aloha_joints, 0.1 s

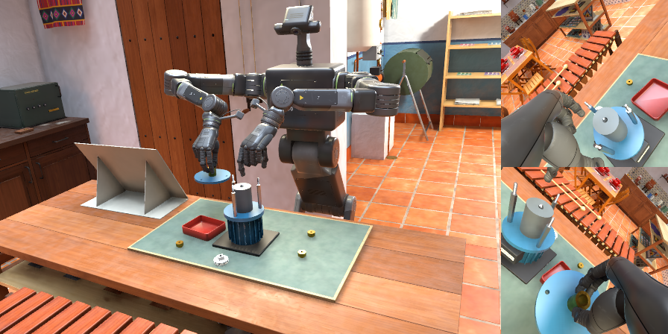R joints 104 52 -110 121 57 -62 73, 459 -175 1048, 0 0 -100, 99 14 0, 18, tips 15 29 124, 24 62 126, 6 63 125, -10 43 56, -22 42 51. L joints 92 30 -86 93 69 -65 48, 545 39 1099, -4 -7 -100, -93 36 1, 47, tips 15 -4 125, 15 -88 125, 6 -43 74, -10 -40 66, -21 -39 60. Torso joints 378. Base. Camera 1572 613 1519, -82 -47 -33, -47 88 -7
[1.607, 0.516, -1.507, 1.623, 1.207, -1.135, 0.840, 0.49, 0.015, -0.004, 0.125, 0.015, -0.088, 0.125, 0.006, -0.043, 0.074, -0.010, -0.040, 0.066, -0.021, -0.039, 0.060, 1.823, 0.907, -1.923, 2.120, 0.989, -1.089, 1.268, 0.19, 0.015, 0.029, 0.124, 0.024, 0.062, 0.126, 0.006, 0.063, 0.125, -0.010, 0.043, 0.056, -0.022, 0.042, 0.051, 0.378, 0.000, 0.000, 0.000]

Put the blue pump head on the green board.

[1.601, 0.419, -1.533, 1.513, 1.206, -1.087, 0.834, 0.49, 0.015, -0.004, 0.125, 0.015, -0.088, 0.125, 0.006, -0.044, 0.074, -0.010, -0.040, 0.066, -0.021, -0.039, 0.059, 1.733, 0.993, -1.975, 2.173, 0.830, -1.061, 1.342, 0.04, 0.018, 0.052, 0.116, 0.022, 0.049, 0.122, 0.006, 0.053, 0.120, -0.011, 0.044, 0.055, -0.021, 0.041, 0.051, 0.379, 0.000, 0.000, 0.000]
